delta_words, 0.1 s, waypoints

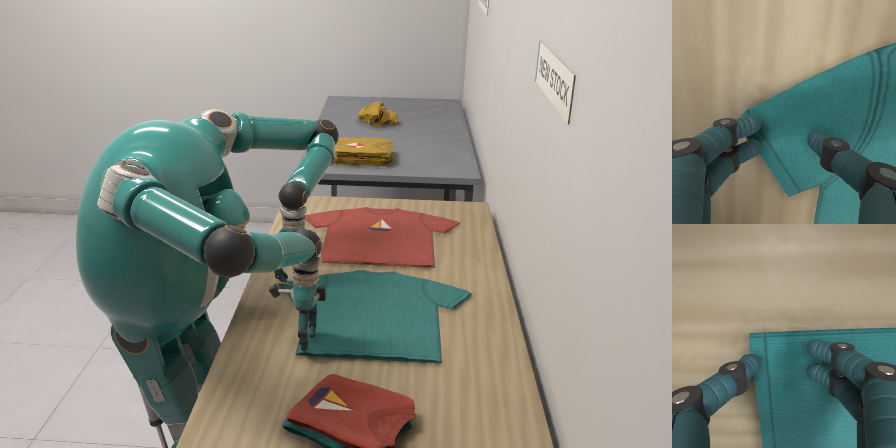R -64 915 1488, 0 100 0, 8 0 100, 39, tips 0 -29 146, 12 27 147, -12 27 147. L -105 913 1793, 0 100 1, 100 0 -8, 39, tips 0 29 145, 12 -28 147, -12 -28 147. Base. Camera 945, 0 39 92, 100 -1 0

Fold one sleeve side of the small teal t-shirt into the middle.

R down 6 cw 1 open 1t500500500i500500500m500500500 L down 5 cw 1 close 1t500500500i500500500m500500500 B500500500
